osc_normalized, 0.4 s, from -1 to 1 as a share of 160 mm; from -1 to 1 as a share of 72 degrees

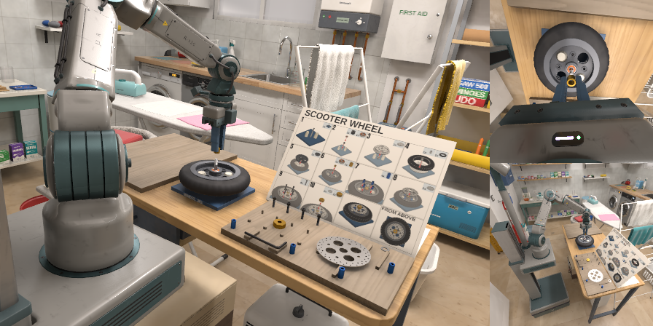R 540 66 145, 0 0 -100, 100 7 0, 17. Base. Camera -304 -491 482, 82 45 -35, 51 -85 10

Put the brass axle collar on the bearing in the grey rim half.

[0.006, -0.004, -0.126, 0.000, 0.000, 0.000, 0.99, 0.000, 0.000, 0.000]
